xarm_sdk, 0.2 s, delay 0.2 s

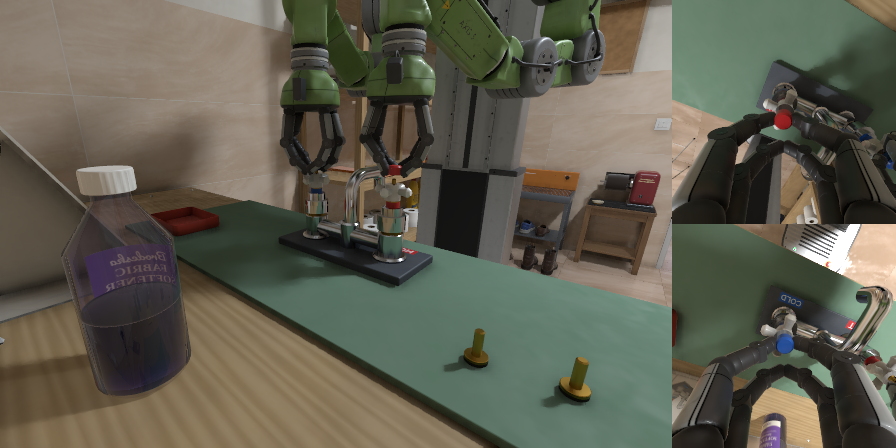R 506 -69 157, 0 0 -100, -38 93 0, 12, tips 18 -13 146, 18 15 146, -18 5 145, -18 -5 145. L 473 78 165, 0 0 -100, 38 -93 0, 12, tips 18 13 146, 18 -15 146, -18 -4 145, -18 5 145. Base. Camera 911 328 228, -73 -62 -30, -65 76 0
right.set_servo_cartesian([505.7, -69.1, 156.9, 179.9, 0.0, -157.7])
right.set_gripper_position(79)
right.move_thumb(18.4, -12.7, 145.6)
right.move_index(18.4, 15.0, 145.6)
right.move_middle(-18.4, 4.5, 145.1)
right.move_ring(-18.4, -4.9, 145.3)
left.set_servo_cartesian([473.2, 78.0, 164.9, 180.0, -0.2, 22.1])
left.set_gripper_position(78)
left.move_thumb(18.4, 12.9, 145.6)
left.move_index(18.4, -14.7, 145.8)
left.move_middle(-18.4, -4.5, 145.3)
left.move_ring(-18.4, 4.9, 145.2)
base.move(0.0, 0.0, 0.0)

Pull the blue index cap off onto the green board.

right.set_servo_cartesian([505.8, -70.7, 180.9, 179.9, -0.1, -157.8])
right.set_gripper_position(0)
right.move_thumb(18.4, 11.5, 132.3)
right.move_index(18.4, -20.9, 123.8)
right.move_middle(-18.4, -29.2, 121.2)
right.move_ring(-18.4, 29.1, 121.3)
left.set_servo_cartesian([477.4, 86.9, 185.7, 180.0, -0.2, 22.1])
left.set_gripper_position(0)
left.move_thumb(18.4, -12.7, 130.9)
left.move_index(18.4, 22.4, 122.8)
left.move_middle(-18.4, 30.4, 120.3)
left.move_ring(-18.4, -30.0, 120.3)
base.move(0.0, -0.1, 0.0)
